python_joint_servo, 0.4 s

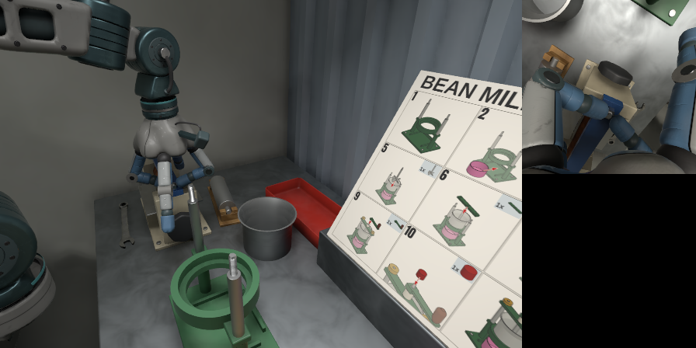R joints 27 -43 -7 118 0 69 -142, 483 -2 115, 0 0 -100, -92 39 0, 10, tips 0 -14 126, 114 0 146, 0 14 126, -113 0 146. Torso joints 518. Base. Camera 366 -527 431, 45 75 -48, 85 -52 -2
arm.servo_j([0.477, -0.743, -0.119, 2.051, 0.004, 1.210, -2.481])
arm.gripper.move(0.010)
arm.move_thumb(0.000, -0.014, 0.126)
arm.move_index(0.114, 0.000, 0.146)
arm.move_middle(0.000, 0.014, 0.126)
arm.move_ring(-0.113, 0.000, 0.146)
torso.move(0.518)
base.move(0.000, 0.000, 0.000)

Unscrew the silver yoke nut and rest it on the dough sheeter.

arm.servo_j([0.477, -0.741, -0.116, 2.052, 0.004, 1.206, -2.484])
arm.gripper.move(0.015)
arm.move_thumb(0.000, -0.017, 0.127)
arm.move_index(0.121, 0.000, 0.141)
arm.move_middle(0.000, 0.017, 0.127)
arm.move_ring(-0.119, 0.000, 0.142)
